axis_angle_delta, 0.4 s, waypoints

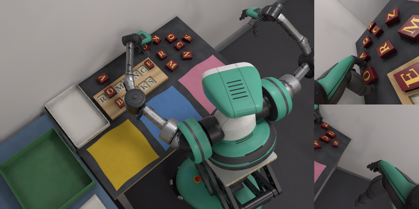R 495 -348 179, 0 0 -100, 100 0 0, 96, tips 15 -12 123, 21 106 124, 4 106 125, -13 107 122, -28 104 102. L 743 122 23, 21 7 -97, -30 95 1, 54, tips 15 -12 125, 24 -82 126, 7 -81 126, -10 -41 66, -21 -39 59. Base. Camera -265 517 1520, 40 -18 -90, -47 -88 -4

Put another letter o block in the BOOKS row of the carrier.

right position: 0.0 0.0 0.0
left position: 0.0 0.0 0.0; gripper: 3.5; thumb: 0.0 -1.1 0.0; index: 0.0 0.9 0.0; middle: 0.0 0.7 0.0; ring: 0.0 0.0 -0.1; little: 0.0 0.0 0.0
